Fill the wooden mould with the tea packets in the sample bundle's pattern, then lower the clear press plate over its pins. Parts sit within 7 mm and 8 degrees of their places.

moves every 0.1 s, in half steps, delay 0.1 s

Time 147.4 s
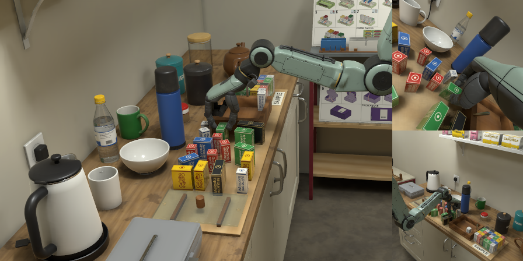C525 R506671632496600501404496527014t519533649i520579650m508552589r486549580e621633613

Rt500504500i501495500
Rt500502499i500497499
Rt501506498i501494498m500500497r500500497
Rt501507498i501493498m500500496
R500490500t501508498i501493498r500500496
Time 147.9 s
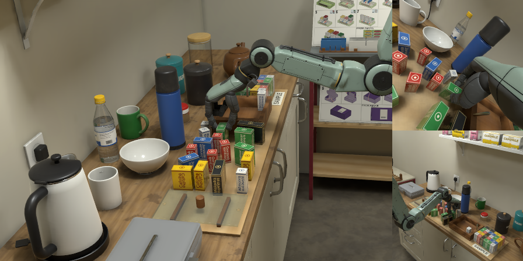C525 R506671632496600501404496527011t520534648i521576650m508552587r486549578e621633613

R500474500m500500496r500500497
R500450500m500500496r500500497
R500426500m500500496r500500497
R503410506m500500496r500501497
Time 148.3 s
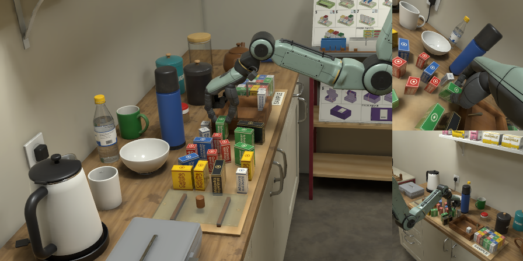C525 R506663632496600501404496527011t520535648i521576650m508552582r486549574e620633613

R509404511m500500496r500501497
R523416529
R539438552m500501497r500501497
R553462570
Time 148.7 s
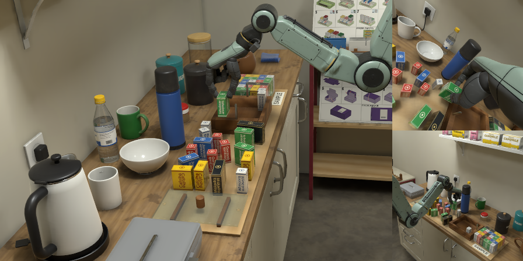C525 R510644637495600501404495527011t520535648i521576650m509552578r486550571e615631615

R560484577
R562496581t501507499m500501499r500501498
R560500579
R562500578
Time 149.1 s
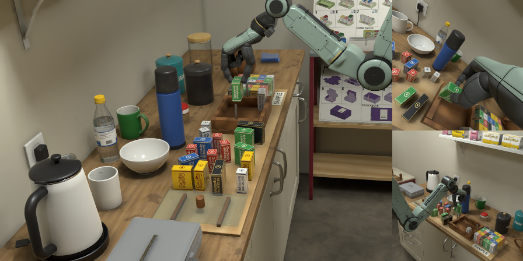C525 R523640654495600501404495527011t520534648i521576650m509554576r486551568e620632620

R562502578
R559510575
R553522570
R538530551
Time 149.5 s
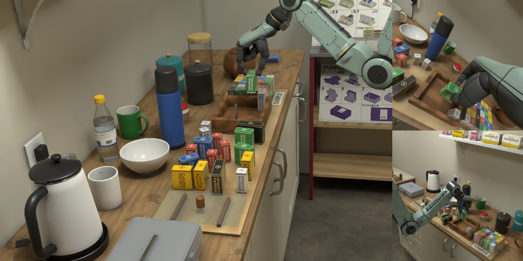C525 R536642671495600501404495527012t520534649i521576650m509554576r486552567e626633624

R520532526
R508526510
hold
hold
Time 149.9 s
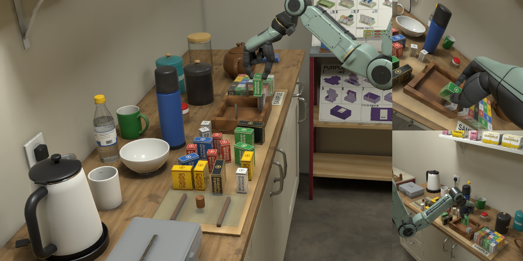C525 R540648676496600501404496527012t520534649i521576650m509554576r486552567e630634625

R501500499
R501506499501502499500
R501512499
R501520499501502499500
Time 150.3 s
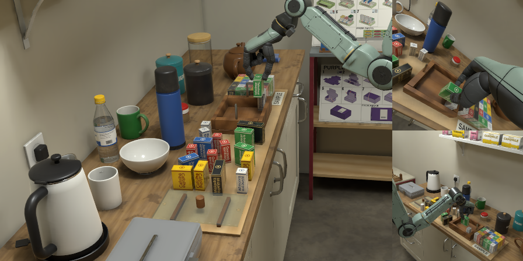C525 R540649676497600502404496528012t520534649i521576650m509554576r486552567e631634624

R500528500
R501532501500500500500
R500530503
R501532501
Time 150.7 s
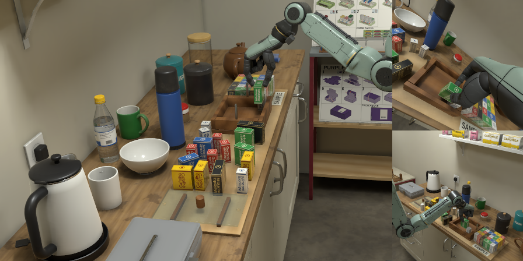C525 R541655677497600502404497528012t520534649i521576650m509554576r486552567e633635622

R501534501
R501534501
R501534499
R503528500
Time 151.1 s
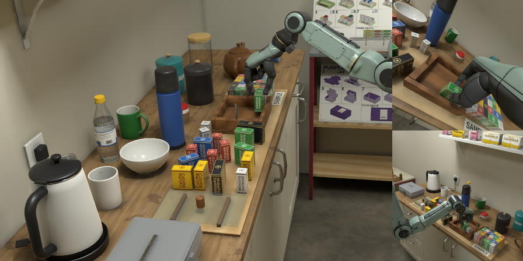C525 R541663677497600502404497528012t520534649i521576650m509554576r486552567e635636621

R501520501t501506499i501495499
R501510501t500502500i500498500
R500506500t500499500i500501500
hold
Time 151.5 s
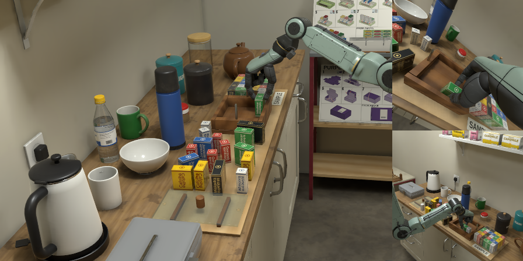C525 R541667677497600502404497528013t520534649i521577650m509554576r486552567e636636620

Rt500499500i500501500
Rt500499500i500501500
Rt500497500i499503500
Rt500494500i499507500m500499504r500499504
Rm500498508r500499506
Rm500498509r500499507
